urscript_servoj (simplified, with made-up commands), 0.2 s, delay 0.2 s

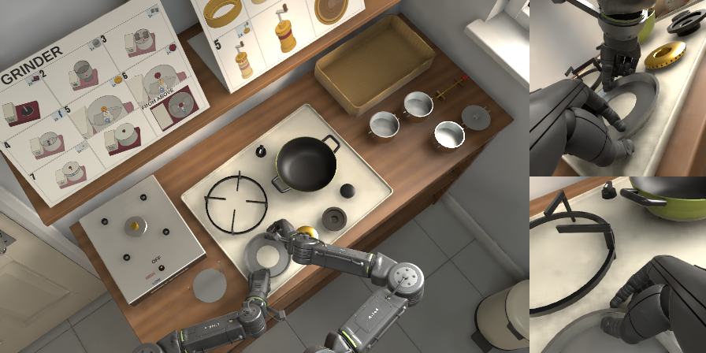R joints 105 91 -124 123 43 -43 127, 480 -360 19, 42 56 -72, 57 -78 -27, 5, tips 12 26 104, 13 51 105, 5 37 62, -8 34 55, -18 33 50. L joints 69 -8 -94 101 19 -70 85, 364 -271 20, 11 -33 -94, -77 56 -29, 4, tips 12 -27 104, 13 -52 105, 5 -37 62, -8 -34 56, -18 -33 50. Torso joints 649. Base. Camera 102 -73 1629, 31 -23 -92, -61 -80 -1
right: servoj([1.8322, 1.5829, -2.1642, 2.1520, 0.7580, -0.7571, 2.2189])
right: rq_move(239)
right: set_thumb([0.012, 0.026, 0.104])
right: set_index([0.013, 0.051, 0.105])
right: set_middle([0.005, 0.037, 0.062])
right: set_ring([-0.008, 0.034, 0.055])
right: set_little([-0.018, 0.033, 0.050])
left: servoj([1.2050, -0.1478, -1.6445, 1.7664, 0.3245, -1.2153, 1.4759])
left: rq_move(241)
left: set_thumb([0.012, -0.027, 0.104])
left: set_index([0.013, -0.052, 0.105])
left: set_middle([0.005, -0.037, 0.062])
left: set_ring([-0.008, -0.034, 0.056])
left: set_little([-0.018, -0.033, 0.050])
set_torso([0.649])
set_base([0.000, 0.000, 0.0000])

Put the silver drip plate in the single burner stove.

right: rq_move(255)
right: set_thumb([0.012, 0.032, 0.104])
right: set_index([0.013, 0.047, 0.105])
right: set_middle([0.005, 0.037, 0.063])
right: set_ring([-0.008, 0.033, 0.056])
right: set_little([-0.018, 0.033, 0.051])
left: servoj([1.2048, -0.1484, -1.6452, 1.7652, 0.3238, -1.2146, 1.4773])
left: rq_move(255)
left: set_thumb([0.013, -0.033, 0.104])
left: set_index([0.014, -0.045, 0.105])
left: set_middle([0.006, -0.037, 0.063])
left: set_ring([-0.008, -0.033, 0.056])
left: set_little([-0.017, -0.033, 0.050])
